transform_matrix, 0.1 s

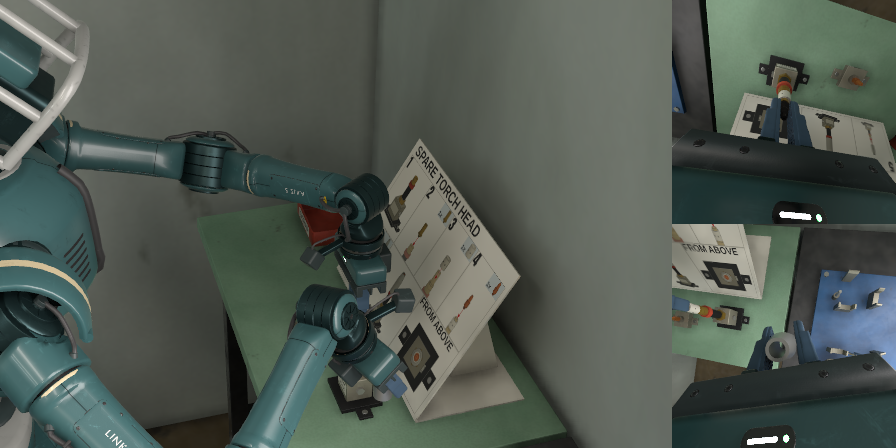R 525 -206 215, 49 20 -85, 38 -92 0, 26. L 540 -3 174, 0 -1 -100, -4 100 -1, 11. Base. Camera 147 -1245 1239, 22 79 -57, 97 -26 2
right matrix: 0.782 0.383 0.491 0.525 0.327 -0.924 0.200 -0.206 0.530 0.004 -0.848 0.215; gripper: 0.026
left matrix: -0.999 -0.042 0.002 0.540 -0.042 0.999 -0.005 -0.003 -0.002 -0.005 -1.000 0.174; gripper: 0.011
base: 0.000 0.000 0.000

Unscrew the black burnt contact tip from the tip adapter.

right matrix: 0.782 0.383 0.492 0.524 0.327 -0.924 0.200 -0.206 0.531 0.005 -0.848 0.215; gripper: 0.000
left matrix: -0.856 -0.517 -0.004 0.539 -0.517 0.856 -0.004 -0.002 0.006 -0.002 -1.000 0.175; gripper: 0.000
